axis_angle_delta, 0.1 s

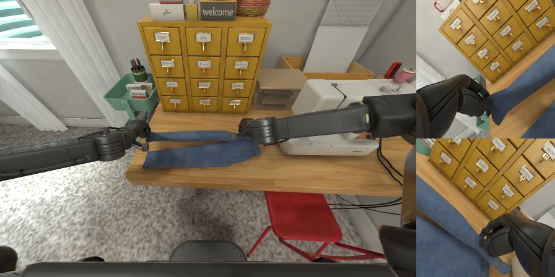R 534 -144 837, 19 0 -98, 98 0 19, 0, tips 16 40 101, 21 50 105, 4 47 105, -10 44 103, -24 45 92. L 522 253 852, 39 -1 -92, -92 0 -39, 0, tips 18 -42 101, 19 -53 107, 4 -40 103, -10 -40 102, -23 -41 92. Base. Camera 132 1 1268, 66 0 -75, 0 -100 0

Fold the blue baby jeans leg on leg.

right position: -1.5 -0.1 -0.5; rotation: -0.02 -0.94 0.33 1.5; thumb: 0.0 1.9 -1.0; index: -0.4 -1.7 -0.7; middle: 0.0 -0.7 -0.4; ring: 0.0 0.0 0.0; little: 0.0 0.0 0.0
left position: -1.8 0.0 -0.7; rotation: 0.00 -1.00 0.00 3.9; thumb: -0.1 -2.0 -1.2; index: -0.3 2.4 -1.0; middle: 0.0 0.2 -0.2; ring: 0.0 0.0 0.0; little: 0.0 0.0 0.0
base: 0.0 0.0 0.0
